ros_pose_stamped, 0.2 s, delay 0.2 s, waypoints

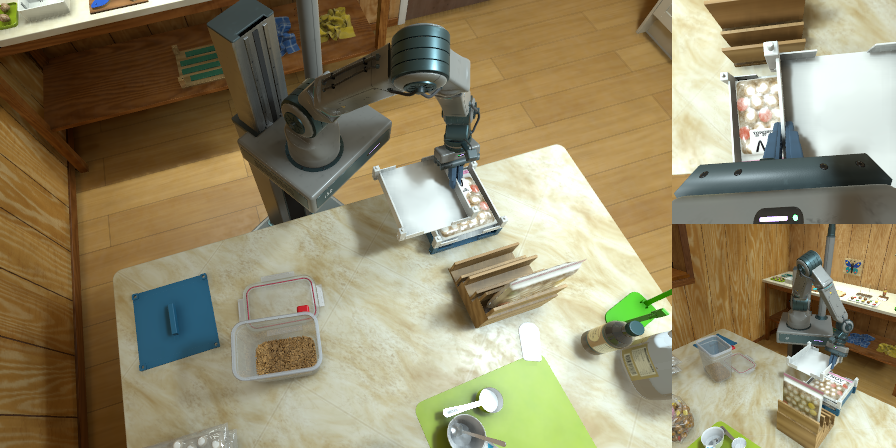R 415 195 170, 34 -20 -92, -52 -86 0, 5. Base. Camera 595 -475 1196, -30 31 -90, 75 67 -2
pose: {position: {x: 0.4153, y: 0.1950, z: 0.1705}, orientation: {x: 0.943, y: -0.263, z: 0.197, w: 0.053}}
gripper: {position: 0.0047}
base: {forward: 0.0000, left: 0.0000, turn_left: 0.000}

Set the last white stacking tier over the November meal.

pose: {position: {x: 0.3988, y: 0.2285, z: 0.1585}, orientation: {x: 0.945, y: -0.258, z: 0.195, w: 0.057}}
gripper: {position: 0.0000}
base: {forward: 0.0000, left: 0.0000, turn_left: -0.001}
